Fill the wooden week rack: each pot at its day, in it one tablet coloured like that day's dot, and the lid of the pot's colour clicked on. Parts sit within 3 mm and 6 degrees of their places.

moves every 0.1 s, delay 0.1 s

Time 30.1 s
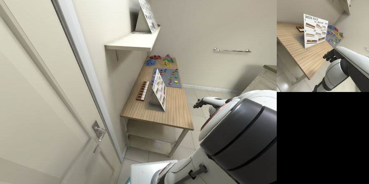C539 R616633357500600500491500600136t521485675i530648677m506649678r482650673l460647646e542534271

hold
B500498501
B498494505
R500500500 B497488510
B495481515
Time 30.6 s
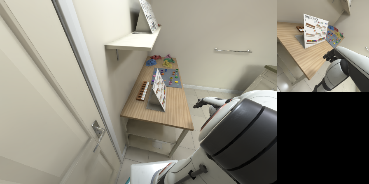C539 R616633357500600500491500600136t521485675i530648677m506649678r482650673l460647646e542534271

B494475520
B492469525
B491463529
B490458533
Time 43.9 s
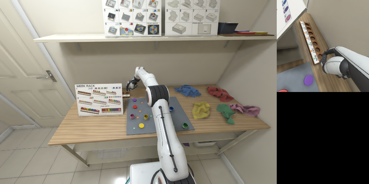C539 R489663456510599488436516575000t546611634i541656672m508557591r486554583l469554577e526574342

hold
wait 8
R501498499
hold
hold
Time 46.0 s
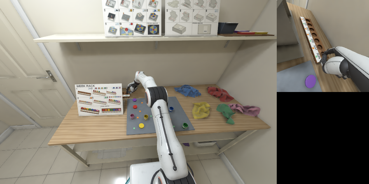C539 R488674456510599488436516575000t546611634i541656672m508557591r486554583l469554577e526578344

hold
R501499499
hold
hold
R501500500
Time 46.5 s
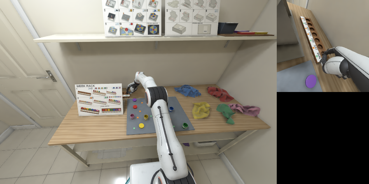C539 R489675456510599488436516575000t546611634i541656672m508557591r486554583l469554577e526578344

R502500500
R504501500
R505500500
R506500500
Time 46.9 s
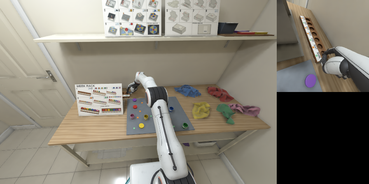C539 R490675457510599488436516575000t546611634i541656672m508557591r486554583l469554577e526578344

R506500501
R507500501
R508500501i498499500
R509500501i497498501
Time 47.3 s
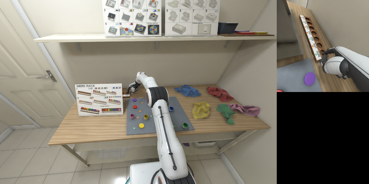C539 R492676457510599488436515575000t546611634i543658672m508557591r486554583l469554577e527579344

Ri497496501
Ri496495502
Ri495494502
hold
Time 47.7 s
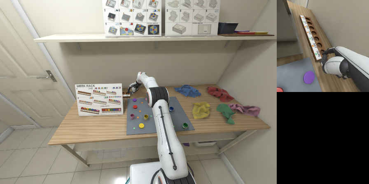C539 R493676458510599488435515575000t546611634i543659671m508557591r486554583l469554577e528579345

Ri495494502
hold
Ri496494503
hold
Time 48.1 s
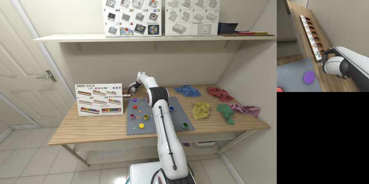C539 R493676458510599488435515575000t546611634i541657672m508557591r486554583l469554577e528579345

hold
hold
hold
hold
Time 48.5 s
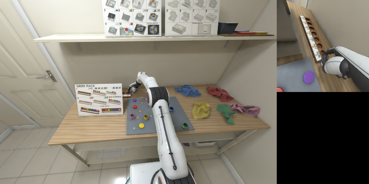C539 R493676458510599488435515575000t546611634i540655673m508557591r486554583l469554577e528579345

hold
Ri498497501
Ri499497500
Ri499498500
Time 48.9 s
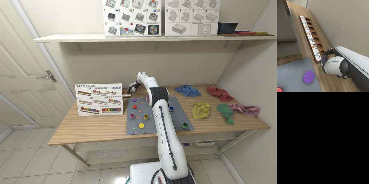C539 R493676458509599489436515575000t546611634i539654673m508557591r486554583l469554577e528579345

hold
R502500499i500498501
R504500499i500499501
R507499500
R511499501i499499500
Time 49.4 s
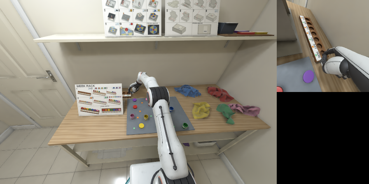C539 R494676458510599489436515575000t546611634i541656673m508557591r486554583l469554577e528579345

R517499502
R525499502
R533499502500502499500
R539499502500504499500i493493503
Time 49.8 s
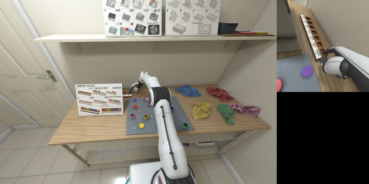C539 R501676458510599488435516574000t546611634i546662669m508557591r486554583l469554577e531579345

R541499500500507500500
R540499499500510500500i492492504
R541499498500511499500i491491504
R540500496500512499500i490490505
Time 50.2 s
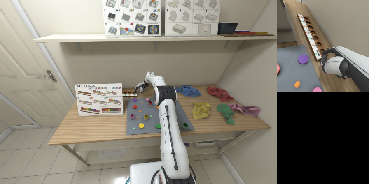C539 R515676458508599487441515579000t546611634i545663669m508557591r486554583l469554577e536577344

R541500496501513499500i490488505
R542500496500515499500i489487506
R542499496500516499500i489485506
R542500496500516498500i490484506
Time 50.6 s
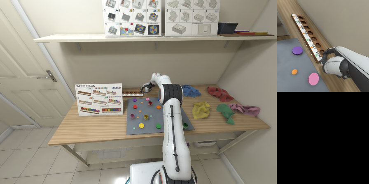C539 R530676457506599486454515587000t546611634i543660671m508557591r486554583l469554577e542572341

R541500497499516498500
R541501497499517498500i491487504
R542501498499518498500i491489503
R543500499499517498500
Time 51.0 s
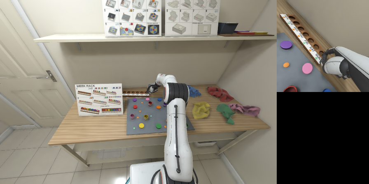C539 R544676456503599486471515595000t546611634i542653674m508557591r486554583l469554577e547569339

R543501500499516498500i491492502
R543501501499515498500i490494501
R541501503499514498500i491496501
R538500505499513498500i491498500
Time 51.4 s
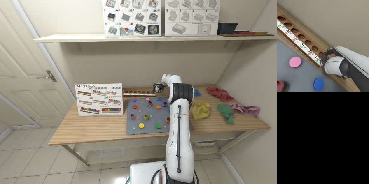C539 R559675457500599485489515598000t546611634i541650674m508557591r486554583l469554577e551569338

R535500505499511498500
R531501506499509498500i492500500
R526500505499507498500i492502500
R520500504i492504499
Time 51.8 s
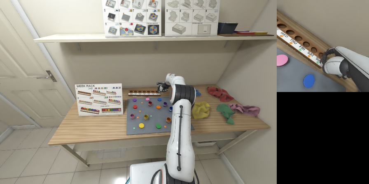C539 R571675459499599485498515599000t546611634i540649674m508557591r486554583l469554577e555572340

R516500502
R513500501i491505498
Ri491506498
Ri491506498
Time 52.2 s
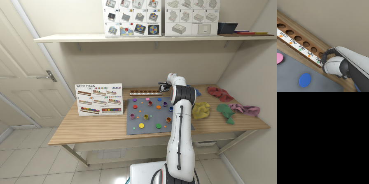C539 R574675460499599485498515599000t546611634i541651674m508557591r486554583l469554577e557574341

Ri492506498
Ri495504498
Ri496504499
R502499500500503500500
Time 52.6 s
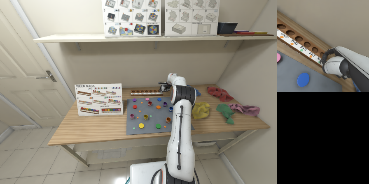C539 R575676460500599484500516599000t546611634i535656672m508557591r486554583l469554577e557575341

Ri497503499
hold
Ri498502499
Ri499501499
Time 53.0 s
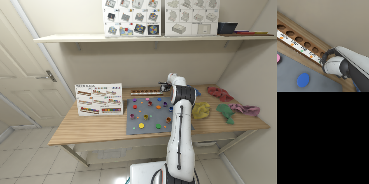C539 R575676460499599484501516599000t546611634i534658672m508557591r486554583l469554577e557575341

Ri500501499
Ri501500500
R500499499i502500500
Ri503500500
R496498498i503499500
R493496498i504499501
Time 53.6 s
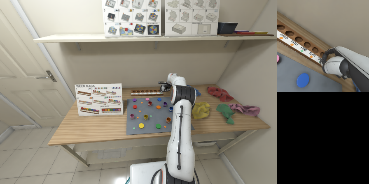C539 R576676460499599484502516599000t546611634i537658671m508557591r486554583l469554577e557575341

R495492498i503499501
R497488498
R496483496i500499500
R491480492
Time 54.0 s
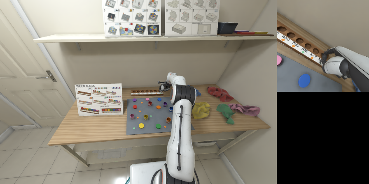C539 R574673460500599485502515599000t546611634i541657672m508557591r486554583l469554577e556573340

R483481484
R474484477
R467488470
R463492467
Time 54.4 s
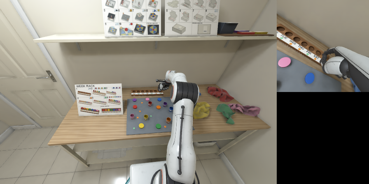C539 R567666454499599485502515599000t546611634i541656672m508557591r486554583l469554577e552563333

R464495467
R467497471
R474498476
R480499482
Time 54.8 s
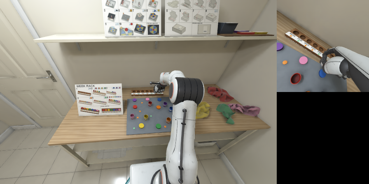C539 R552663441500599486502514599000t546611634i541656672m508557591r486554583l469554577e545552322

R486499488
R492499492
hold
hold
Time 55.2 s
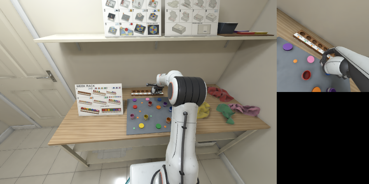C539 R545663435500599485502515599000t546611634i541656672m508557591r486554583l469554577e543549318

hold
Rt500497503m500500501
Rt498478522i498498502m500498517
Rt490434544i495495504m499515557r500500502l500500502
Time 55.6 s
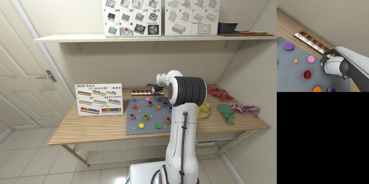C539 R545663435499599484502516599000t546611635i541656672m508557591r486554583l469554577e543549318

Rt481398538i494493504m500560579r500501505l501500502
Rt480405517i495494503m501589562r500503508l501501505
Rt485440498m502573525r500502507l501501505
Rt492473494m502536502
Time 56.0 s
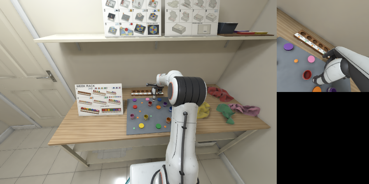C539 R545663435499599484502516599098t529512681i534650677m507612675r486555589l470554580e543549318

Rm501511499r500501502
Rt499496499m500504500l500501501
hold
hold
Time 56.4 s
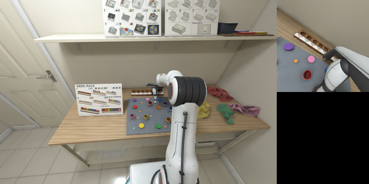C539 R545663435499599484502516599136t521485675i533649677m509649678r486557593l470555584e543549318

Rr499500501
R499499498500501500500t500509502i500493501m500495500
R495498495501504499500t500515502i500488501m500490500
R492497492502507499500t500514501i500487501m500489500l501500500
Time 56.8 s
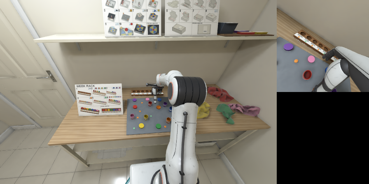C539 R544663434499599484504516599133t521490677i533643678m509646678r486557594l469555584e543549318

R492496491503508499500t500510500i500489500m500488500
R493496492504509499500t500509500i500489500m500488500
R493497493503510499500t500510500i500490500m500488500
R494498493503510499500t500510500i500489500m500488500
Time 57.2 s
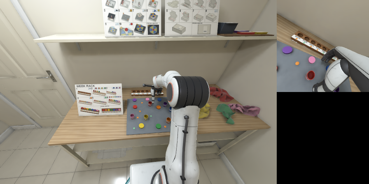C539 R541662432499599489517511598102t522505677i533627678m509630678r486557594l470555585e540546313

R493497493503509499500t500509500i500489500m500488500
R494497493503509499500t500508500i500490500m500488500
R494497493503510499500t500508500i500490500m500488500
R493497493502510499500t500508500i500495500m500495500
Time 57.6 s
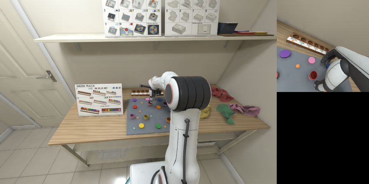C539 R538661429499600494531506595076t522517677i533613678m509614678r486557594l470555585e538544309

R492497492503510499500t500499500i500499500
R493500492503510499500t500511498i500492499m500493498r500501497l500500498
R495506494503509499500t500502500i500498500m500498500r501500500l501500500
R497512497502507499500t500503500i500498500m500498500
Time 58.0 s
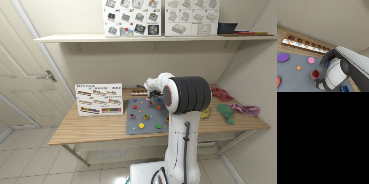C539 R535660427499600499545501589059t522525676i533606678m509607677r486557593l470555583e535542306

R499512498i500503500m500502501r500500501l500500501
R500508499500501500500
R501503499
hold
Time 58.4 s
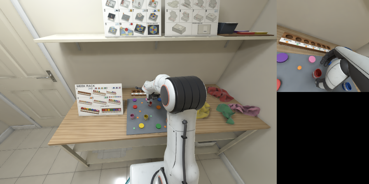C539 R534665426500600500549500587062t522525677i533608678m509608678r486557594l469555584e534543308

hold
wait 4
R500503498t500505500i500496500m500495500
R499507498t500511500i500490500m500490500
R499513498t500513500i500488500m500488500
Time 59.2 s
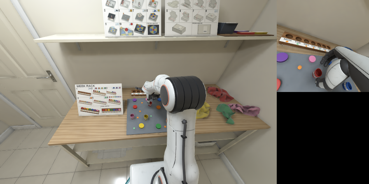C539 R534666426500600500549500587056t522528677i533606678m509605678r486557594l469555584e534543309

R500517498t500511500i500488500m500488500
R500515498t500502499i500499499m500498499
R500509499t500507498i500497499m500496498r500500497l501500498
R500503500t500503500i500497500m500498500r500500501l501500500
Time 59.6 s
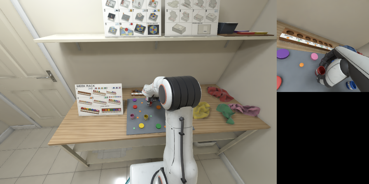C539 R534673425500600500549500587034t522539676i533595677m509594677r486557594l469555584e534545312

Rt500503500i500498500m500497500r499500500l501500500
Rt501508498i500496499m500495499r500501497l500501497
Rt501515495i499494498m500493497r500500496l501500496
Rt501514496r500500496l501501496
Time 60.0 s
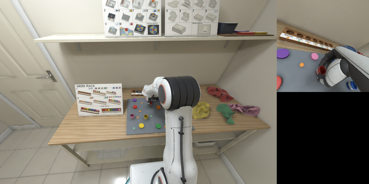C539 R534674426500600500549500587029t522542676i534593677m509592677r486557591l470556582e533546312

Rt501515497i499493499m500492498r500500496l501501497
R501498499t501514497r500501496l501501497
R501492499r500501496l500501497
R500486500m500492497r500501496l500501497
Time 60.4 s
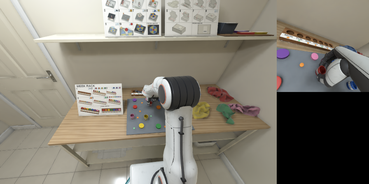C539 R534673426500600500549500587028t522542676i534592678m509592678r486558586l470557578e533545312

R497480503500499500500
R493480507500497500500r500501496l500501497
R485483516500496500500
R478489526500495500500
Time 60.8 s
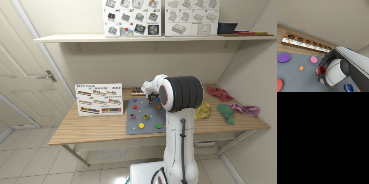C539 R532666428500600500547500588028t522542676i534592678m509591678r486559581l469559574e534544310

R472492534500493500500r499502499l500501499
R470492537500491500500
R468491539500490501500
R467491539501490501500
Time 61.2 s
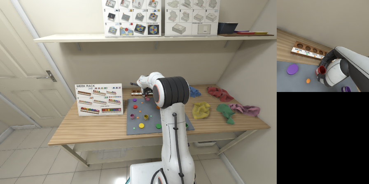C539 R519662443501600499536501593028t522542676i534592678m509591678r486560580l469560572e530549318

R468491539501490501500
R467491540501490500500
R469492538502491501500
R470492537502492501500
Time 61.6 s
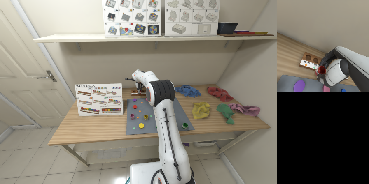C539 R505659461501600498522501598028t522542676i534592678m509591678r486560580l469560572e525560330

R474493533502494501500
R477495528502495501500
R483499522501496501500
R488504516501497501500
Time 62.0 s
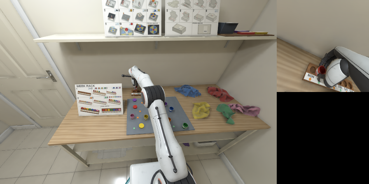C539 R494657474501600499513501599028t522542676i534592678m509591678r486560580l469560572e521574340

R494512510
R497517505
R500515501
R501509499
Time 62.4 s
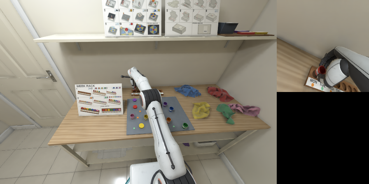C539 R491663478500600499511501599028t522542676i534592678m509591678r486560580l469560572e519583345

R501502499
hold
R501499499
hold
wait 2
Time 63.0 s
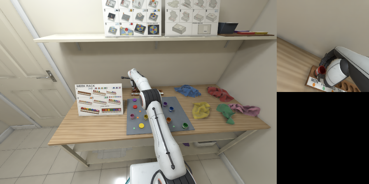C539 R491665478500600500511500599028t522542676i534592678m509591678r486560580l469560572e519583345

hold
R501502499
R501506499
R501508499
R501506499
R501503499
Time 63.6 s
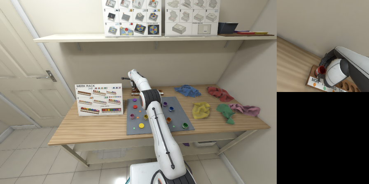C539 R491667478500600500511500599028t522542676i534592678m509591678r486560580l469560572e519584345

hold
hold
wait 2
R501499499t502513496r500501499
R501500498
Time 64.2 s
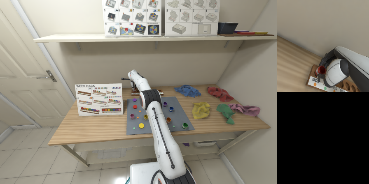C539 R491668478500600500511500599028t522542676i534592678m509591678r486560580l469560572e519584346

R501502498
R500503499
R500503499
R501503499
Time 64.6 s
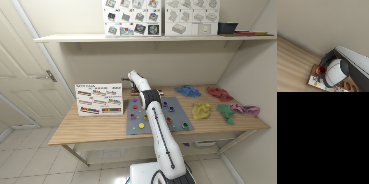C539 R491670478500600500511500599028t523542676i534592678m509591678r486561579l469560572e519584346

R501503499
R501504499
R501504499t501514497i499493498
R501503499
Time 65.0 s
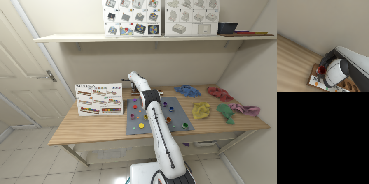C539 R491672478500600500511500599028t523542676i534592678m509591678r486561579l469560572e519585346

R501502499
hold
hold
R501499499500501500500t500511497i499495499m500494498
